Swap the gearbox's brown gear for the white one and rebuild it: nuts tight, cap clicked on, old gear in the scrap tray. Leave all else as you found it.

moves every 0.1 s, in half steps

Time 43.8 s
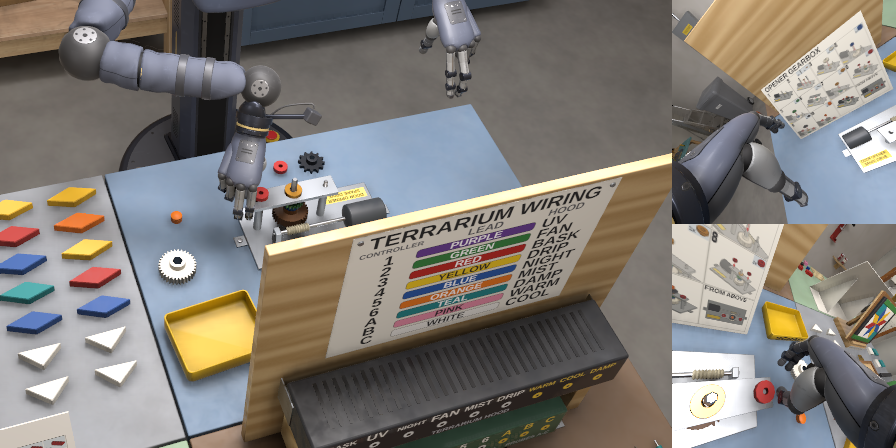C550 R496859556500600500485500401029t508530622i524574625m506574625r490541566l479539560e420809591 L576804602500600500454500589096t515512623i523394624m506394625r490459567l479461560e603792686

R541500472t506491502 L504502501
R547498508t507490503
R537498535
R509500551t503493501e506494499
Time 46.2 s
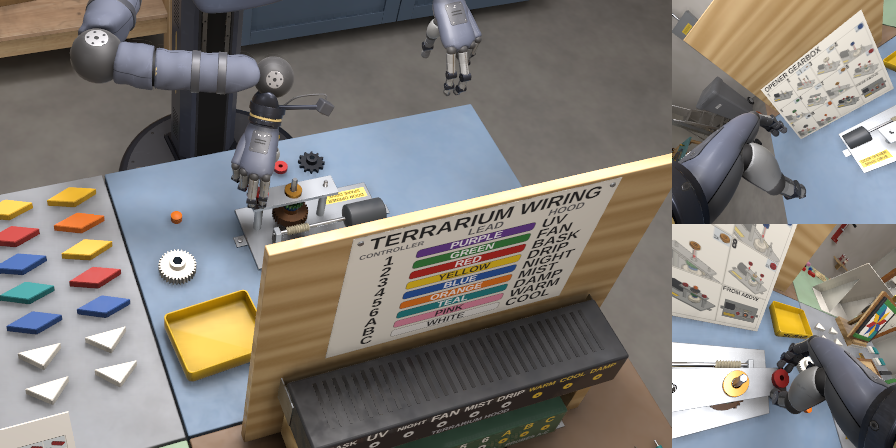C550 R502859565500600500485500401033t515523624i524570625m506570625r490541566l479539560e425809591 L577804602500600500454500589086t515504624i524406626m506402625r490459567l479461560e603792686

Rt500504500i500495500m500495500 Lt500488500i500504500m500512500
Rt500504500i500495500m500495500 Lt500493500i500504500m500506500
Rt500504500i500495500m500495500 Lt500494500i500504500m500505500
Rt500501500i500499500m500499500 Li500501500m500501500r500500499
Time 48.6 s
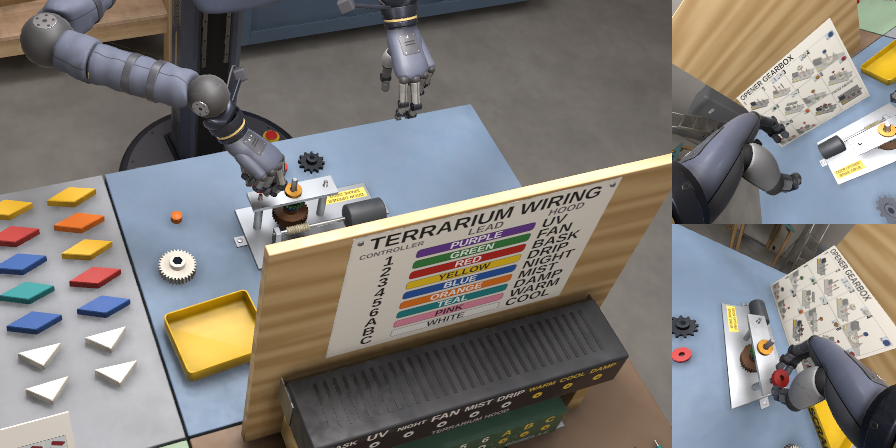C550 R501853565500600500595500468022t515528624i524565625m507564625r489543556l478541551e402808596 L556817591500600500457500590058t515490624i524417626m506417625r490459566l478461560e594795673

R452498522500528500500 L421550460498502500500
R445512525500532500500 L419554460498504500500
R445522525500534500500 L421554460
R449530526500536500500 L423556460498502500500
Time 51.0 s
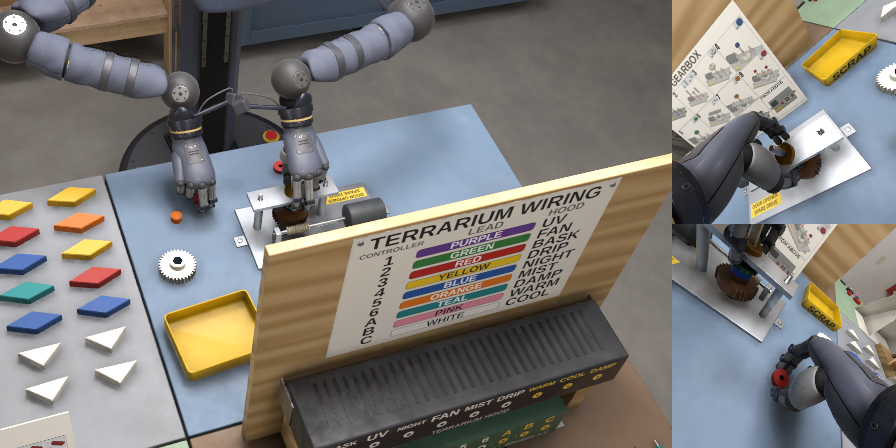C550 R473884578500600500539500408025t516526625i524566625m506565625r489543556l478541551e384818606 L518864571501600498461502592047t515485624i524422626m506422625r490459566l478461560e567816651

Rt501496500i500504500m500504500 Lt500496500i500505500m500505500
Rt500492500i500507500m500508500r500498503l500499501 Lt500496500i500506500m500505500
Rr500498506l501498505 Lt500501500i500501500m500502500
Rt499494500r500499505l501499504 Lt500494499i500503499m500503499
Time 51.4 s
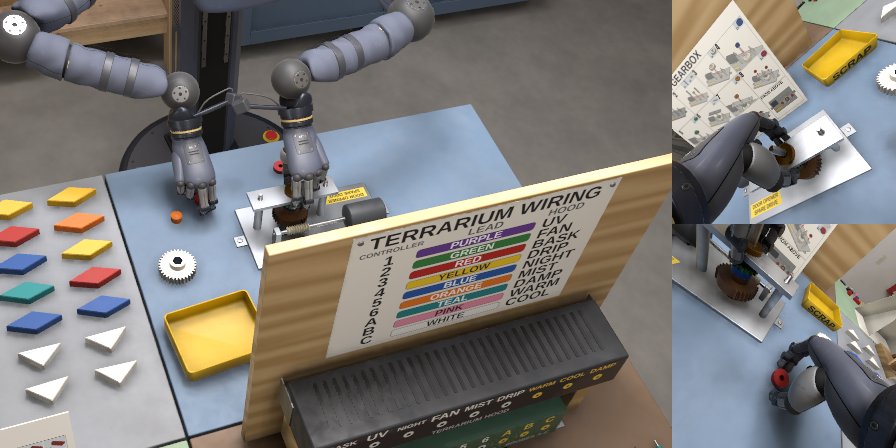C550 R473884578500600500539500408038t516519625i524573625m507573625r490541559l478540552e384818606 L518863571501600498461502592042t515483625i524427626m507426626r490459566l478461560e567816651

Rt499499500r500500503l501499506 Lt501486498i499506499m500505498r500500497l500500497
R500498500r500500502 Lt501480496i499509498m499508497l501500497
R500480500t500502500r500500502l500499504 L500496502
R500460500t500502500r500500502l500500502 L500492500t501481496i499511498m500510497r500500497l501499498
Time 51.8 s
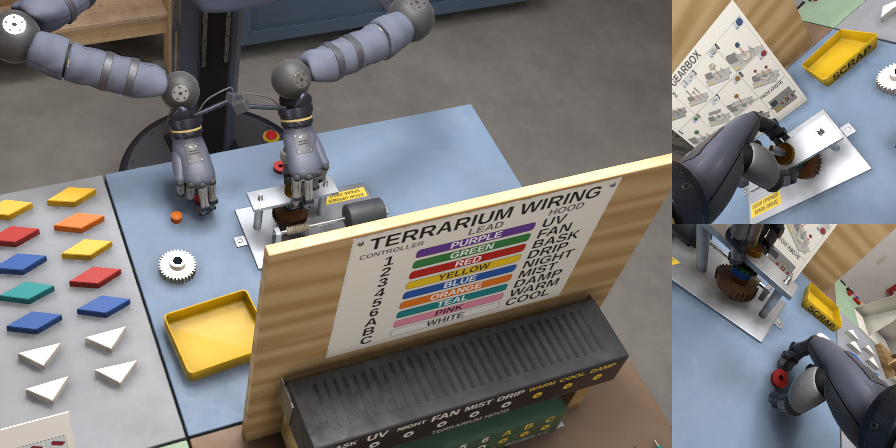C550 R473882578500600500539500408041t515518625i524574625m507574625r490541563l478539558e384817606 L518864571501600499461502592039t515481624i524427625m506427625r490460563l479461557e567816651

R500452500r500500502 L500484500l501500498
R500454502r500500502 L500476502r500500497l500500498
R500470502 L500472502r500500497l500500498
R500488500 L500472500
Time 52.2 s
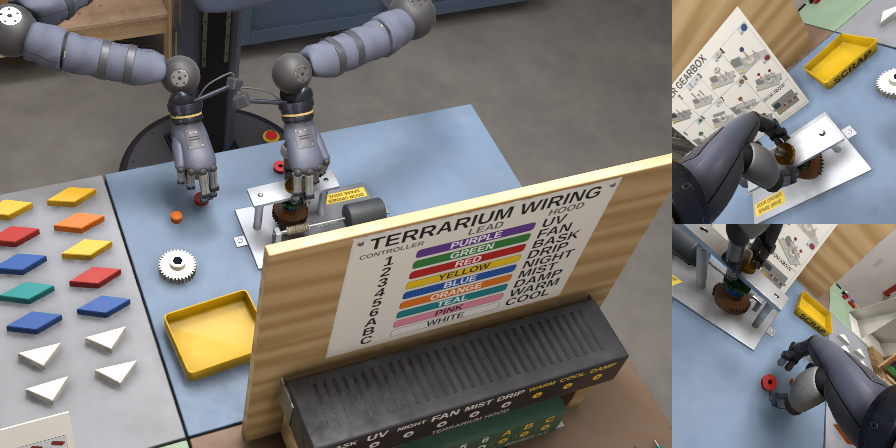C550 R473873578500600500539500408039t515520625i524574625m507574625r490541565l478539559e383815607 L518859571501600498461502592039t515481624i524427626m507427625r491460560l479460554e567814651

Rr500499501 L500472500r499499497l500499498
L500474500
L500482500
Lr500499499l500499499
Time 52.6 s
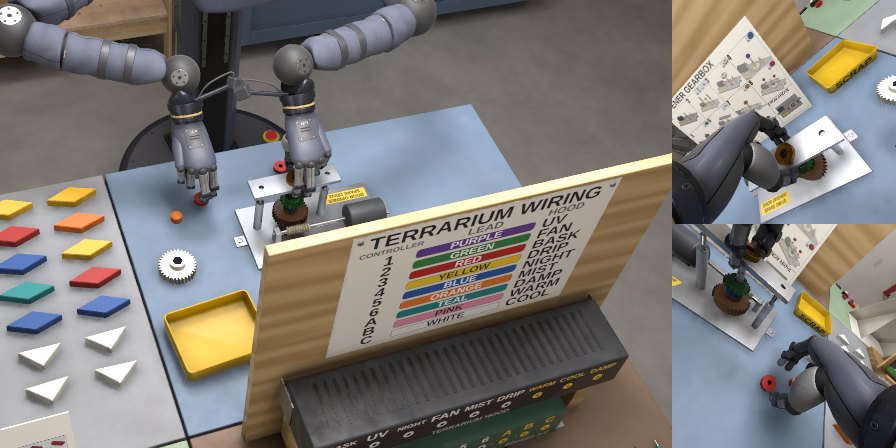C550 R473873578500600500539500408039t515520625i524574625m507574625r490540566l478539559e383815607 L518855571501600498461502592039t515481624i524428626m507427625r490459557l478459552e567812650

hold
hold
Rt500493500i500507500m500507500 L500480502m499509498r500499499l500500499
Rt500492500i500508500m500508500 L502462500
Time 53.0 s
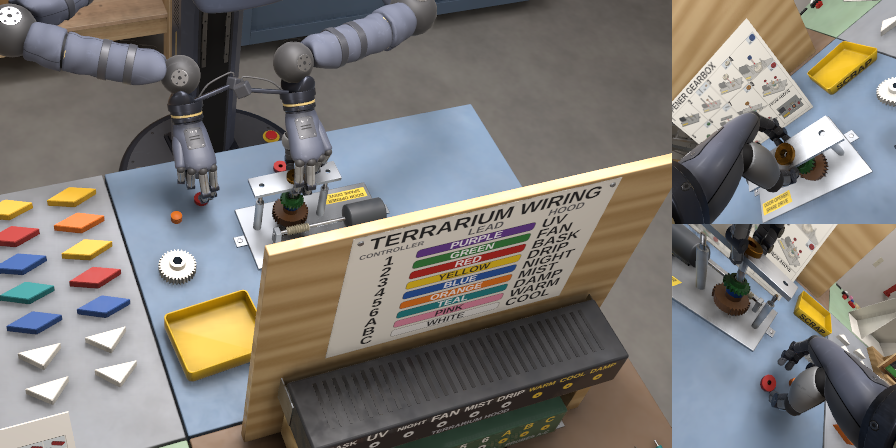C550 R474873578500600500539500408042t515519625i524575625m507575625r490540566l478539559e383815607 L518853571501600498461502592039t515481624i524428626m507427625r490458556l478458551e567811650

L521454496
R502496500 L543456491
R511474498 L573458483e535476518
R523450497 L595462480
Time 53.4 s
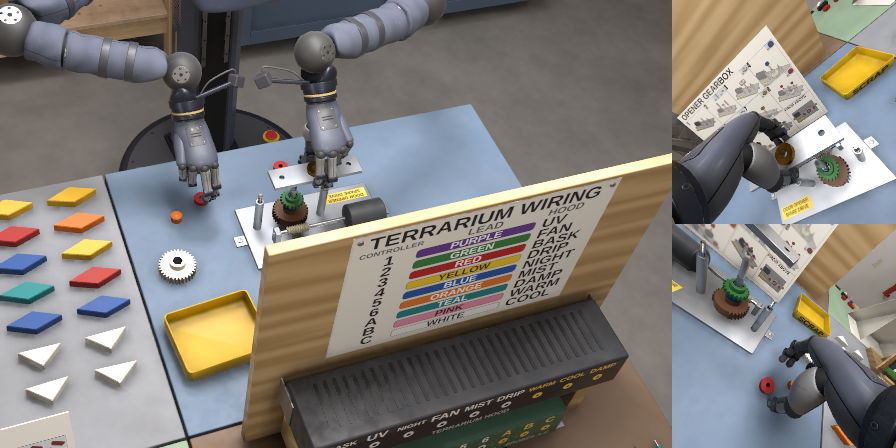C550 R475869578500600500539500408055t515512625i524582625m507582625r490540566l478539559e384814606 L529843568501600498461502592039t515481624i524428626m506427625r490457556l478458551e571807652

R544434493 L603468478
R565432492498500500500e564476461 L604472476
R578436489 L606474476e532486523
R585442486 L606476476
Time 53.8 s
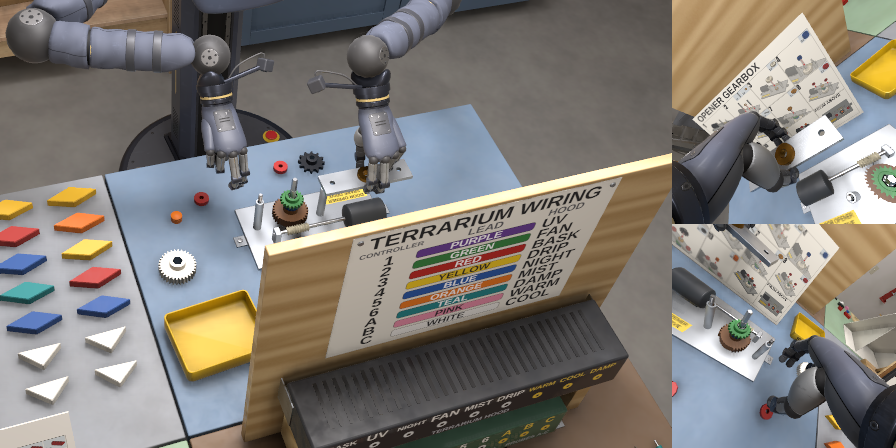C550 R489856575500600499539499408055t515512625i524582625m507582625r490540566l478539559e395809599 L552837563501600499461501592039t515481624i524428626m506427625r490457556l478458551e578804657

R591448487 L606476476498500500500
R593456488498500500500 L603480478
R591466485 L601480477
R585478486 L593482479
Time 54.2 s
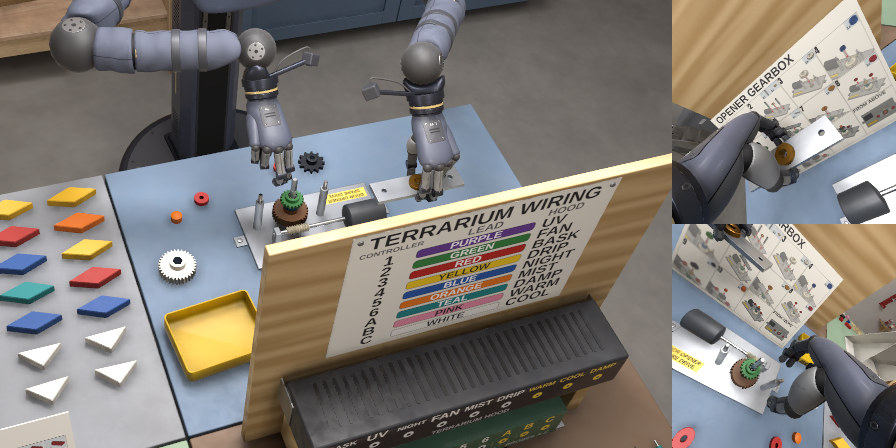C550 R509847572500600499539499408055t515512625i524582625m507582625r490540566l478539559e416805592 L574833558500600498461502592039t515481624i524428626m506427625r490457556l478458551e581802659

R566496490 L571486483
R544514495498500498500 L550490488
R521540498 L524492495
R504562499e502526500 L506494499
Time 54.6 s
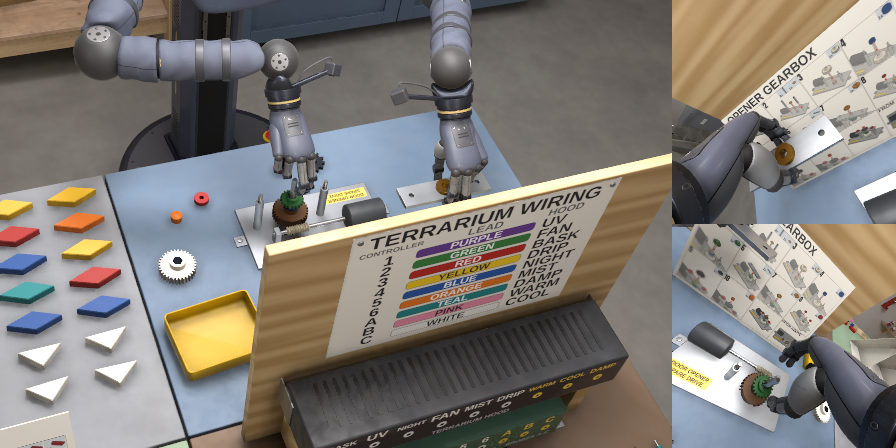C550 R518853571501600498539498408055t515512625i524582625m507582625r490540566l478539559e426807591 L584832556500600498461502592039t515481624i524428626m506427625r490457556l478458551e579801658

R498572500498500500500e496530501
R498570502e498530502
R500558502
R502536500
